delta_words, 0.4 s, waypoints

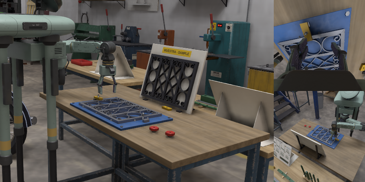R -151 437 1946, 1 100 1, 91 -1 42, 74. Base. Camera 1359, 1 22 98, 100 -4 0

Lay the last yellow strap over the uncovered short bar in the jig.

R right 121 up 1 near 23 tipaway 2 cw 29 tipright 1 open 1 B500500500
